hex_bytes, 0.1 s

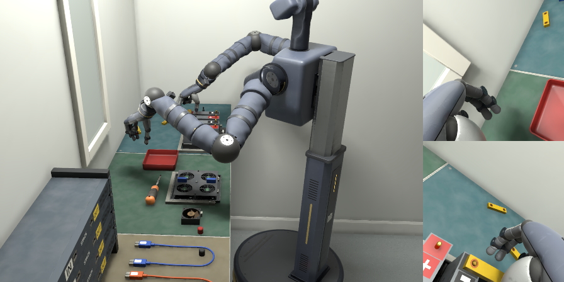R -102 763 1830, -2 100 -2, -100 -1 10, 42, tips 15 18 124, 23 75 126, 6 75 125, -10 41 62, -21 39 56. L -264 724 1471, 0 100 0, 78 0 -63, 42, tips 15 -19 124, 24 -75 126, 6 -75 125, -10 -41 66, -21 -39 59. Base. Camera 874, 0 45 90, 100 0 0

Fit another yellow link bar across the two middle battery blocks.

7FB8037F58008008008F18008008008008008008008008008017FA8167FA7FD8128008008008008008008FB800800800800800800800800800800800800800800800800800800
